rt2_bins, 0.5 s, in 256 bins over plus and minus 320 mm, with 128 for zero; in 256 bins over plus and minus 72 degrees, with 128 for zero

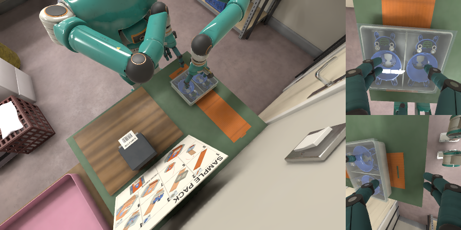R 278 94 62, 36 0 -93, -93 0 -36, 95, tips 0 -62 146, 12 50 147, -12 51 147. L 433 97 61, 1 0 -100, 0 -100 0, 90, tips 0 54 145, 12 -53 147, -12 -53 147. Base. Camera 690 -235 759, -26 18 -95, 65 76 -4

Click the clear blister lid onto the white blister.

0 132 128 123 128 120 128 141 128 134 128 128 121 128 128 121 128 128 128 125 128 128 128 73 128 128 128 128 128 128 128 128 128 128 128 128
